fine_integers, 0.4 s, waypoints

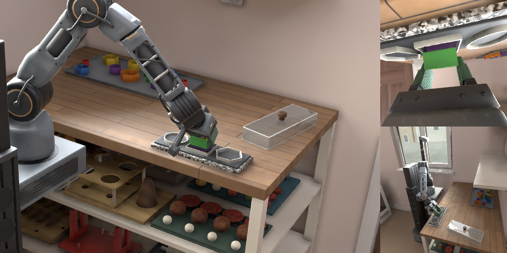R 344 -389 68, 71 2 -70, -1 100 1, 52. Base. Camera -1087 -1094 827, 80 42 -42, 49 -87 7
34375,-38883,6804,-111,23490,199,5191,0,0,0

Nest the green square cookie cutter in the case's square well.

34369,-38911,5237,-112,23487,187,4602,10,0,-4
